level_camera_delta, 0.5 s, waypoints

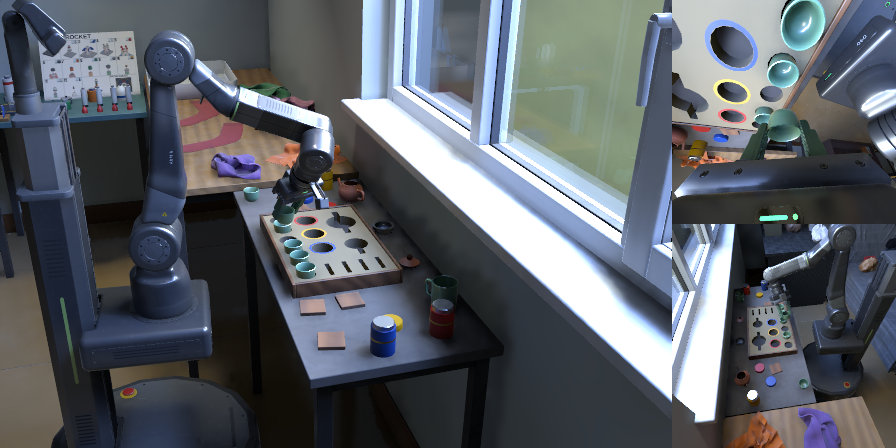R -124 716 1629, -36 83 42, -76 0 -65, 44. Base. Camera 1584, 0 42 91, 100 0 0

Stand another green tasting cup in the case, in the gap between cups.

R500499500500500500491 B515494563
